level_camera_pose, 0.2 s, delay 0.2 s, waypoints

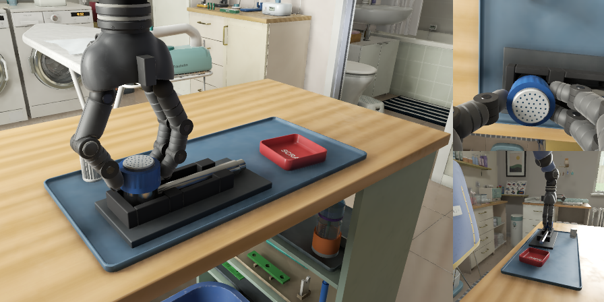R -113 240 459, 0 100 0, 75 0 66, 44, tips 0 -33 176, 15 33 178, -15 34 178. Camera 321, 1 42 91, 100 -2 0
R472560365500600500575500566044t500500500i500500500m500500500

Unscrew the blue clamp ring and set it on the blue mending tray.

R472560365500600499500501600029t500530489i500477493m500476493
